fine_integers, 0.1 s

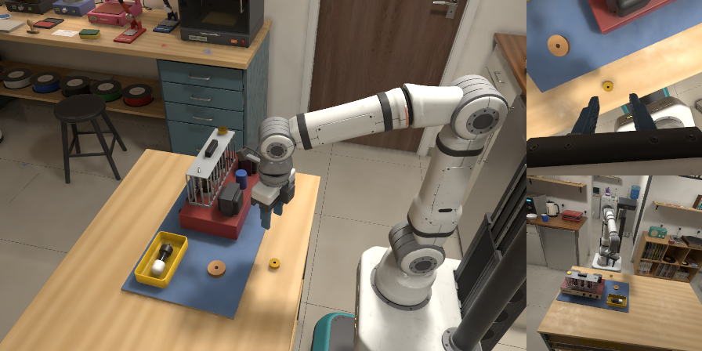R 417 78 1012, 0 -1 -100, -36 -93 1, 42. Base. Camera 315 731 1698, 14 -75 -65, -98 -21 2
41707,7814,101173,30753,-5797,105,4234,0,0,0

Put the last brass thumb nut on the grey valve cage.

40524,9630,98379,31200,-3086,-7,4234,20,1,0
